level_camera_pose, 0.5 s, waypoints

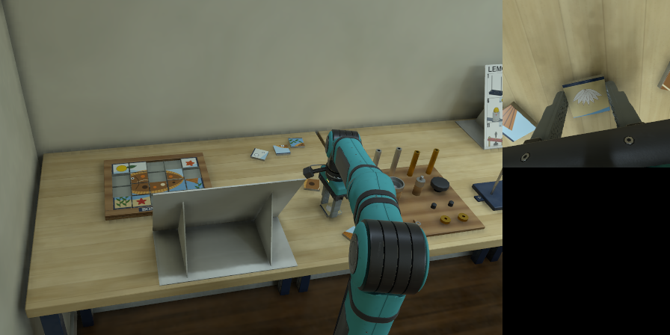R 303 991 1119, 0 100 0, -33 0 94, 50. Base. Camera 1010, 4 61 79, 100 -7 0
R576748530500600500467500594050 B500500500

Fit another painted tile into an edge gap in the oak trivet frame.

R561737534500600500450500587040
